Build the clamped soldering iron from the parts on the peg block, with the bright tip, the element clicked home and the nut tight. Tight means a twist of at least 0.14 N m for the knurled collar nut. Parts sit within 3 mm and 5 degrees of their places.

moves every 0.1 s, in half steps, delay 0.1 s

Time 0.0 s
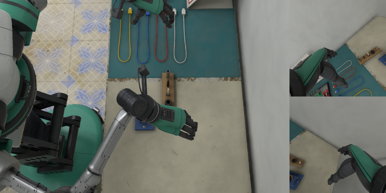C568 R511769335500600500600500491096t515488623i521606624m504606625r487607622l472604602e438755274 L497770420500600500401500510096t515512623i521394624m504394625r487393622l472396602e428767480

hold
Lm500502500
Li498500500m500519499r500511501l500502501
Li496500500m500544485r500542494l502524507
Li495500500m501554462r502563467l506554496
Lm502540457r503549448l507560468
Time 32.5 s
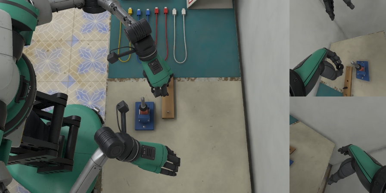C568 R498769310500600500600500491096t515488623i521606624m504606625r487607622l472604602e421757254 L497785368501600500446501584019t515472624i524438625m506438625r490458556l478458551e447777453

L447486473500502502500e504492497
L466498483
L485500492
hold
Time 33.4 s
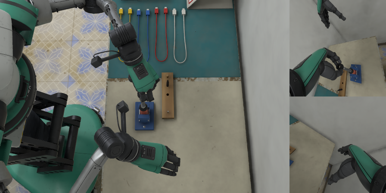C568 R498769310500600501600500491096t515488623i521606624m504606625r487607622l472604602e421757254 L488782363500600500447500585019t515472624i524438625m506438625r490458556l478458551e448775453

L496536499498500486500
L496538499498500488500
L496536501500500488500
L498526502499500492500
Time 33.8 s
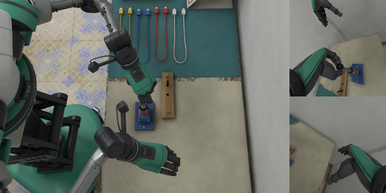C568 R498769310500600501600500491096t515488623i521606624m504606625r487607622l472604602e421757254 L487789363509600498447506585019t515472624i524438625m506438625r490458556l478458551e445779456

L500512500
L502506498
L506502497
L508502497
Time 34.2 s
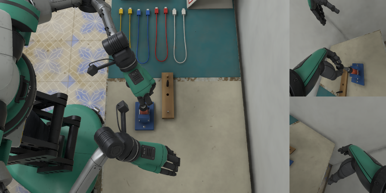C568 R498769310500600500600500491096t515488623i521606624m504606625r487607622l472604602e421757254 L487793363513599498447509585019t515472624i524438625m506438625r490458556l478458551e443781458

L508504499
Lt500489497m500506497r500499500
hold
hold
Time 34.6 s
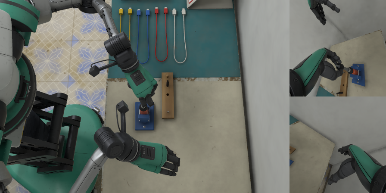C568 R498769310500600500600500491096t515488623i521606624m504606625r487607622l472604602e421757254 L489793363513599498447508585019t516473624i524439625m506439625r490458556l478458551e443781457

L502508500501500504500
L500516500502500512500
L498526502504500517500
L498532502504500517500
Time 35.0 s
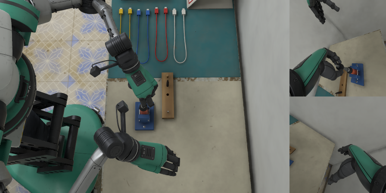C568 R498769310500600500600500491096t515488623i521606624m504606625r487607622l472604602e421757254 L488795363509600499447506585019t516473624i524439625m506439625r490457556l478458551e443781456

L498538500
L498538500501500504500
L498530500
L500520500
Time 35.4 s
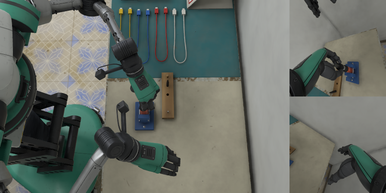C568 R498769310500600500600500491096t515488623i521606624m504606625r487607622l472604602e421757254 L488802363501600501447500585019t515472624i524439625m506439625r490457556l478458551e443784456

L500510500
hold
hold
hold
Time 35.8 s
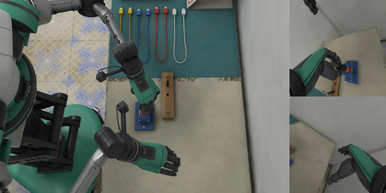C568 R498769309500600501600500491096t515488623i521606624m504606625r487607622l472604602e421757254 L488805363501600501447500585019t515472624i524438625m506438625r490457556l478458551e442785456

hold
L502500500492500511500t500492498i499503499m500505498
L506500499485500522500t500497500i500501500m500502500
L511500493482500526500t500501500i500499500m500499500
L515500490485500524500t500501500i500498500m500498500
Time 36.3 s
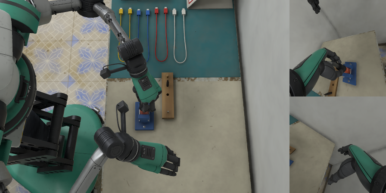C568 R498769310500600500600500491096t515488623i521606624m504606625r487607622l472604602e421757254 L488805363491599494447500585020t515474625i524438625m506439625r490457556l478458551e442785456

L525500495490500515500t500500499i500497500m500497500
L531500508t500498499i500497500m500497500
L516500532t499495499
L495500552t499494499
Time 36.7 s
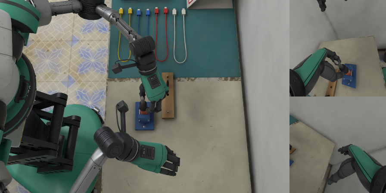C568 R498769310500600500600500491096t515488623i521606624m504606625r487607622l472604602e421757254 L492805363482598489447500585028t515479624i524435625m506436625r490457556l478458551e443786454

L477500533500498500500i500498500m500498500r500501502l500501502
L472498500t500498500m500498500r500503503l500501504
L465500477r500502503
L456502470i501506499l501501502
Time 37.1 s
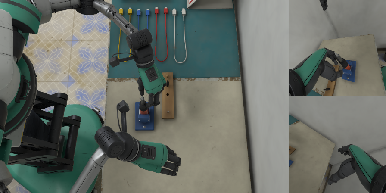C568 R498769310500600500600500491096t515488623i521606624m504606625r487607622l472604602e421757254 L490805368483598488445501584030t515474624i523426626m506433625r490459559l478459554e439786459

L453502476i501510499r500500502
L458502480i500509499
L492500473i500503500m501508499
L527498463i500499500m500508498
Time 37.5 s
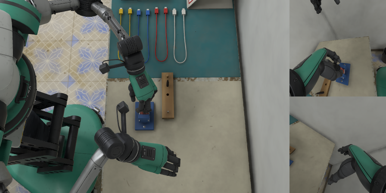C568 R498769309500600501600500491096t515488623i521606624m504606625r487607622l472604602e421757254 L482805362483598488446500584027t515474624i524435625m506429626r490459561l479460555e439788458

L543498482i500497500m500503499r500500501l500500501
L537502507m500499500r500500502l500500502
L536500521
L537498527t493497500r500500502l500500502
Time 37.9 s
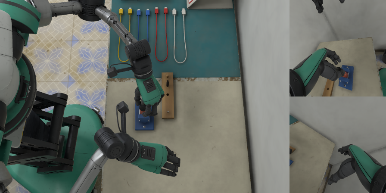C568 R498769309500600501600500491096t515488623i521606624m504606625r487607622l472604602e421757254 L488805360482598489446500584030t522478625i524433625m507434625r490459562l478460557e442787453

L520500543t491493499e490490527
L499500554t492490498r500500501
L480500532t499497499r500500501
L472498498t502500500r500500502l501500501
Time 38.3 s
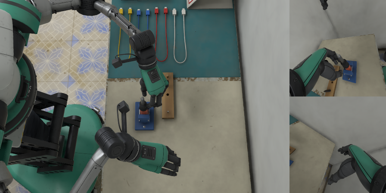C568 R498769310500600501600500491096t515488623i521606624m504606625r487607622l472604602e421757254 L492805367482598489446500584026t513474624i524433625m507433625r490459564l478460558e440786458

L463500475
L454502470i501505500
L455502478502500500500i500509499
L460502481i499508499
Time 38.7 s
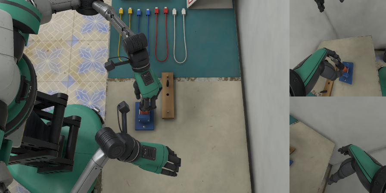C568 R498769309500600501600500490096t515488623i521606624m504606625r487607622l472604602e421757254 L486805364483598488445500584031t515474624i524430626m506427626r490459566l479460559e439787459

L494500473i500502499m500508498
L527500463i500499500m500508498
L541500481m500503499
L537500507m500499500
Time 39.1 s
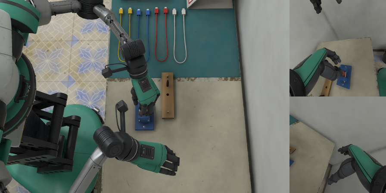C568 R497768310500600500600500491096t515488623i521606624m504606625r487607622l472604602e421757254 L485805360483598489445500584025t515474624i524434625m506433625r490459566l479460559e442787455

L536498521i500499500m500498501
L537498527t493497500
L520498543t491492499
L497500554t493490498
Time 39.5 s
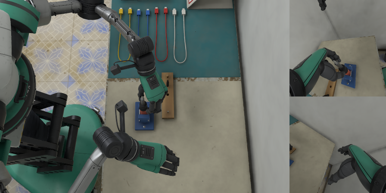C568 R497768310500600500600500491096t515488623i521606624m504606625r487607622l472604602e421757254 L492805363483598489445500584032t516479625i524432625m507432625r490459566l479460559e443786454

L478500531t499497499
L472500496t502500500
L465500475500500502500t502502501i500503500
L456502470i501505500
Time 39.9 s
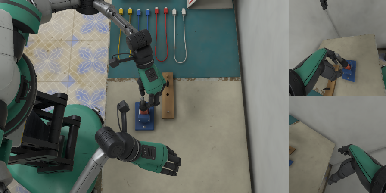C568 R498769310500600500600500491096t515488623i521606624m504606625r487607622l472604602e421757254 L490805368483598489445500583028t514473624i523428626m507432625r490459566l479460559e439786459

L455502478i501509499
L460502481i500508499m500504499
L494500473i500502500m500508498
L529500464500500500500i500499500m500508498
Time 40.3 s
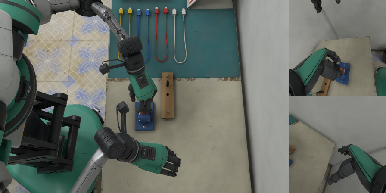C568 R498769309500600501600500490096t515488623i521606624m504606625r487607622l472604602e421757254 L482806363482598488445500583029t515475625i524434625m507426627r490459566l479460559e439788458

L543500482i500498500m500503499
L535500507m500499500l500501501
L535498523
L537498527t494496499
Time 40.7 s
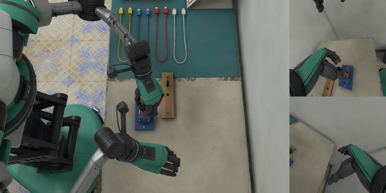C568 R498769309500600501600500491096t515488623i521606624m504606625r487607622l472604602e421757254 L488806360482598489445499584031t521479626i524433625m506433625r490460566l479461560e442787453

L520498543t491492498
L497500554t493490497
L478500531t499496499e479494538
L470498496t501501500
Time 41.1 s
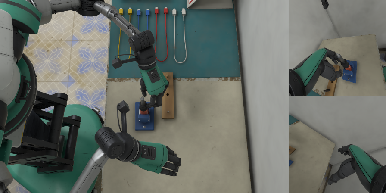C568 R498769310500600501600500491096t515488623i521606624m504606625r487607622l472604602e421757254 L491806369483598488444500583026t513472623i524431626m506432625r490460566l479461560e440787458

L465500475500500500500t502502501
L456502470
L455500478i500509498
L460500481i499508498
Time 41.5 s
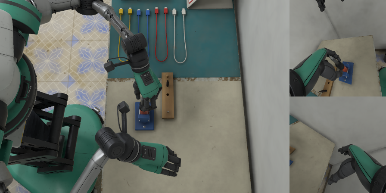C568 R498769309500600501600500490096t515488623i521606624m504606625r487607622l472604602e421757254 L486806364483598488444501583031t514474624i524430626m506427626r490460566l479461560e439787459

L494502473502500502500i500502500m500508499
L529500464i500499501m500508498
L543500480i500498501
L537500507m500499500
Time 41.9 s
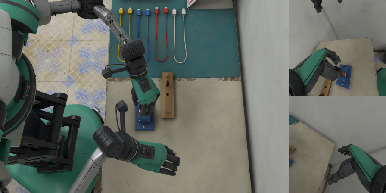C568 R498769310500600500600500491096t515488623i521606624m504606625r487607622l472604602e421757254 L486806359482598489444499583026t515474624i524433625m506433625r490460566l479461560e441787455

L535500523i500499500
L536498529498498498500
L520498543t491492499
L498500556t493490498
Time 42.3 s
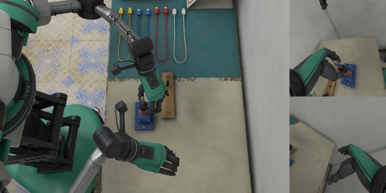C568 R497768310500600500600500491096t515488623i521606624m504606625r487607622l472604602e421757254 L491806362482598489444499583034t519482625i524432625m506432625r490460566l479461560e442786454

L486500543t499496499
Lt502500500
hold
L498500498
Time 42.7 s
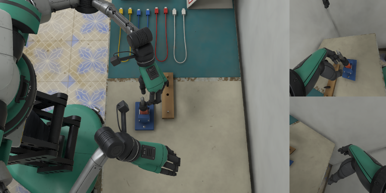C568 R498769310500600500600500490096t515488623i521606624m504606625r487607622l472604602e421757254 L491806370483598488443500582027t514473624i524430626m506432625r490460566l479461560e439786460

L496500497t500501500i500503499
L487500488i500504499
L477500479
L466500471
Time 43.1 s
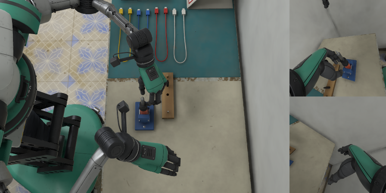C568 R498769310500600500600500491096t515488623i521606624m504606625r487607622l472604602e421757254 L491806369483598488443500582028t515474624i523431625m506432625r490460566l479461560e439786460

L454500468
L451500473i501509499
L460500481i500509498
L494502473i500502500m501508498
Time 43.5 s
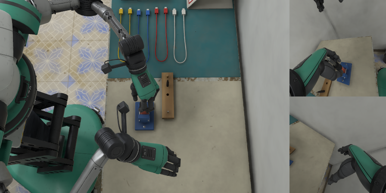C568 R498769309500600501600500490096t515488623i521606624m504606625r487607622l472604602e421757254 L483806363483598488443500582029t515474624i524434625m506426627r490460566l479461560e439787459

L529500466i500498500m500508498
L543500482i500497501m500503499
L537500509m500499500
L535498523
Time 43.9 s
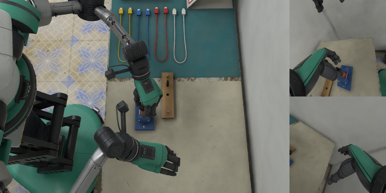C568 R498769310500600500600500491096t515488623i521606624m504606625r487607622l472604602e421757254 L487806359482598488444500583027t516475624i524433625m506434625r490460566l479461560e442788453

L537498527m500499501
L520500543t491493499
L497502554t492490498
L478500531t498496500
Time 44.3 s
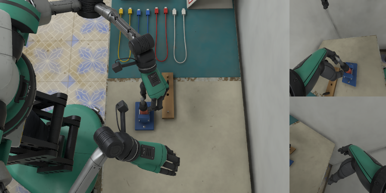C568 R498769310500600500600500491096t515488623i521606624m504606625r487607622l472604602e421757254 L492806366482598488443500583028t514475624i524432625m506432626r490460566l479461560e441787455

L472498496t501500500
L465498475
L456500470t502501500i501505499
L455500478i501509498
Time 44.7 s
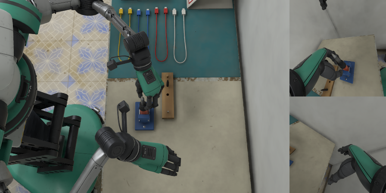C568 R498769309500600501600500490096t515488623i521606624m504606625r487607622l472604602e421757254 L487806366483598488443501582030t514474624i524426626m506431626r490460566l479461560e439787459

L462502481i500508498e502498500
L494502473i500502500m500508498
L529500464i500499500m500508497
L541498481i500498501
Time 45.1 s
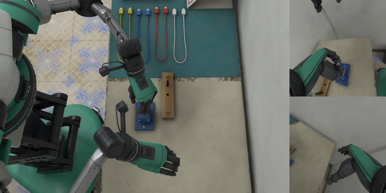C568 R497769310500600500600500491096t515488623i521606624m504606625r487607622l472604602e421758254 L483806361483598488444500583026t515474624i524434625m506432625r490460566l479461560e440787458

L537498507m500499500
L535500523
L535498527t493497499
L520498543t491492499
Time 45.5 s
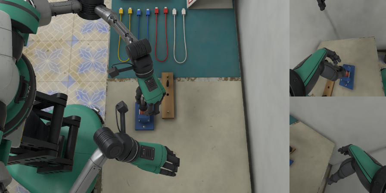C568 R497768309500600501600500491096t515488623i521606624m504606625r487607622l472604602e421757254 L490806361482598488444500583034t521482625i524433626m506432625r490460566l479461560e442787454

L497500554t493490499
L478502531t499496500
L470498496t502500500
L465500475t502502500
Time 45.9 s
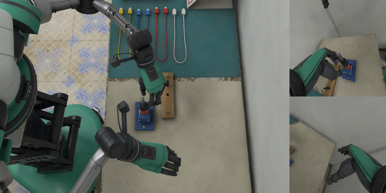C568 R498769310500600500600500491096t515488623i521606624m504606625r487607622l472604602e421758254 L490806369483598488443501582027t513472624i523429626m506432625r490460566l479461560e439786460

L456500470
L455500476i500509498
L460502479i499508498
L496502473i500502499m501508498
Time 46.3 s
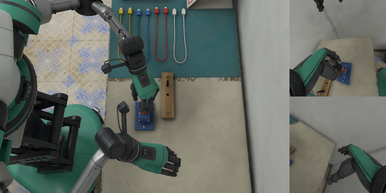C568 R498769309500600501600500490096t515488623i521606624m504606625r487607622l472604602e421757254 L483806363483598488443500582030t515474624i524433625m506425626r490460566l479461560e439787459

L529500466i500499500m500508498
L541500481i500498501m500504500
L537500507m500500501
L535498523m500498501
